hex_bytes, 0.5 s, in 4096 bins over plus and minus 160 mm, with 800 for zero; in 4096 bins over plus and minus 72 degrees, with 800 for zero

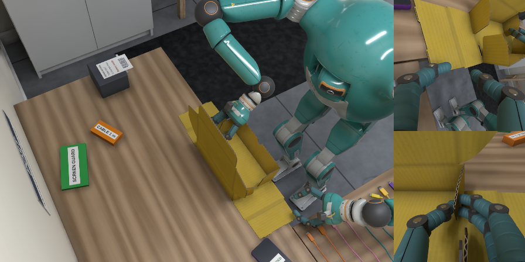R 77 1161 728, -69 54 -48, -56 1 83, 0, tips 0 -10 145, 12 5 144, -12 3 146. L 333 1157 480, -67 64 36, -10 -57 82, 42, tips 0 26 145, 12 -20 146, -12 -46 148. Base. Camera 1199, 2 84 54, 100 -2 0

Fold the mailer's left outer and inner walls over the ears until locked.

800800800800800800FFF8008008008008008008008008006BF9D087D80B7BE7BEB268008008008007F1805800974809800800800
